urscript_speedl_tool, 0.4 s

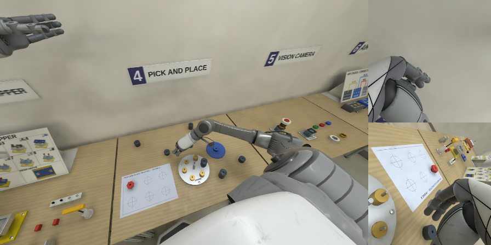R -9 653 405, -17 95 26, -86 -2 -51, 53, tips 13 16 134, 26 86 136, 7 86 135, -11 43 71. L -381 48 437, 90 -9 43, 43 -1 -90, 104, tips 9 10 133, 25 -112 135, 7 -113 135, -11 -113 131. Camera 761, 0 71 70, 100 0 0

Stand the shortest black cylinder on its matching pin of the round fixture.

speedl(in_tool([-0.111, 0.114, 0.121, 0.05, -0.03, 0.04]), a=5) # right
rq_move(123) # right
set_thumb([0.000, 0.000, 0.000]) # right
set_index([0.000, 0.000, 0.000]) # right
set_middle([0.000, 0.000, 0.000]) # right
set_ring([0.000, 0.000, 0.000]) # right
speedl(in_tool([0.000, 0.000, -0.002, 0.00, 0.00, 0.00]), a=5) # left
rq_move(0) # left
set_thumb([0.000, 0.000, 0.000]) # left
set_index([0.000, 0.000, 0.000]) # left
set_middle([0.000, 0.000, 0.000]) # left
set_ring([0.000, 0.000, 0.000]) # left
